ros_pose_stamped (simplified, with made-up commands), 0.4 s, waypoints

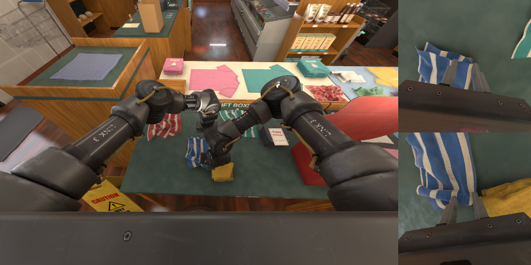R 405 -44 848, 31 14 -94, -5 -99 -16, 30. L 563 -44 852, 7 -1 -100, -5 -100 1, 30. Base. Head 0 54. Camera 124 -2 1503, 58 0 -81, 0 -100 0
right_pose: {position: {x: 0.4052, y: -0.0443, z: 0.8476}, orientation: {x: -0.984, y: 0.035, z: -0.156, w: 0.075}}
right_gripper: {position: 0.0300}
left_pose: {position: {x: 0.5629, y: -0.0442, z: 0.8517}, orientation: {x: 0.999, y: -0.023, z: 0.037, w: 0.004}}
left_gripper: {position: 0.0303}
base: {forward: 0.0000, left: 0.0000, turn_left: 0.000}
head: {pan: -0.001, tilt: 0.950}

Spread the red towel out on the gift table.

right_pose: {position: {x: 0.4027, y: -0.0300, z: 0.8837}, orientation: {x: -0.989, y: 0.029, z: -0.134, w: 0.053}}
left_pose: {position: {x: 0.5600, y: 0.0106, z: 0.9111}, orientation: {x: 0.999, y: -0.023, z: 0.036, w: 0.004}}
head: {pan: -0.013, tilt: 0.939}
